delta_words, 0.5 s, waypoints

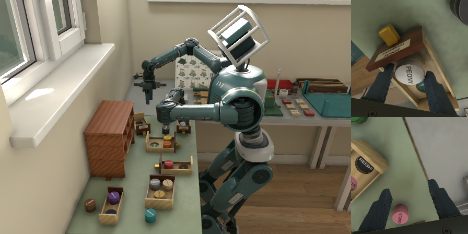R -147 729 1569, -1 100 0, 20 0 98, 56. L 57 808 1436, 20 96 21, -72 0 70, 46. Base. Camera 851, 1 47 88, 100 -1 0

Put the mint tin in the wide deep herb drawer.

R left 62 down 10 near 18 tipaway 1 tipleft 6 L left 15 up 50 near 42 tipaway 0 open 9 B500500500
